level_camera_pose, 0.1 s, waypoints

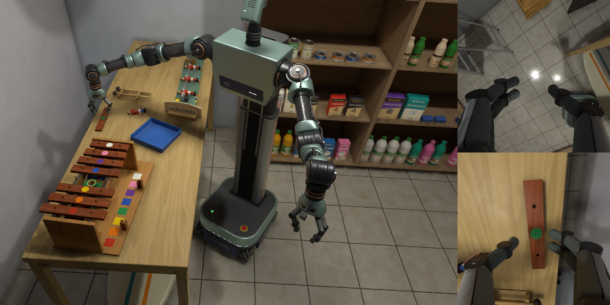R -637 1192 1606, 2 100 -1, -100 2 2, 48, tips 0 -33 145, 12 32 147, -12 32 146. L 299 953 676, -2 98 -21, -80 11 59, 45, tips 0 32 145, 12 -31 146, -12 -31 146. Base. Camera 1260, 4 67 74, 100 -5 0
R341798651502600499400502502048t500500500i500500500m500500500 L575738419498598479420511559045t500500500i500500500m500500500 B500500500

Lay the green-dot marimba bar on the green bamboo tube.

R340803654501600500400501502048 B500499501
